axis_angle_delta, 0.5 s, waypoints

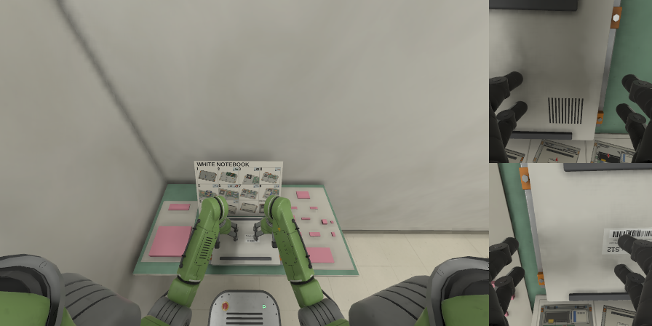R 372 -110 65, 1 0 -100, 0 100 0, 105, tips 18 -63 147, 18 58 147, -18 59 147, -18 -62 147. L 370 101 63, 1 0 -100, 0 100 0, 105, tips 18 62 147, 18 -58 147, -18 -58 147, -18 63 147. Base. Camera 109 0 823, 68 0 -73, 0 -100 0

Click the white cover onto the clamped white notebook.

right position: 3.4 -2.9 2.5; rotation: -0.65 0.76 0.00 0.2; gripper: 11.0; thumb: 0.0 0.0 -0.1; index: 0.0 0.5 -0.1; middle: 0.0 0.4 -0.1; ring: 0.0 -0.1 0.0
left position: 3.5 3.0 2.5; rotation: 0.56 0.82 0.08 0.3; gripper: 11.1; thumb: 0.0 0.0 -0.1; index: 0.0 -0.5 -0.1; middle: 0.0 -0.5 -0.1; ring: 0.0 0.1 0.0
base: 0.0 0.0 0.0
